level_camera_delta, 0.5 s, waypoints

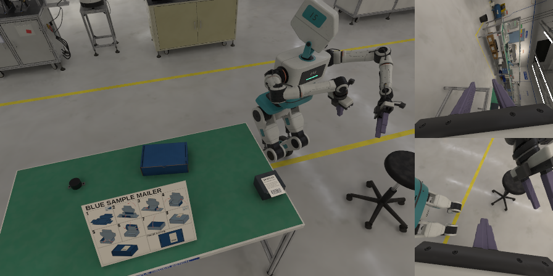R 748 993 1138, 38 91 19, 46 0 -89, 0. L 925 1016 997, -35 38 -86, -14 -93 -35, 50. Base. Camera 1182, -1 72 69, 100 1 0

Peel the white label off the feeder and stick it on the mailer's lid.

R500500500500500500501 L499500500500500500500 B568490320
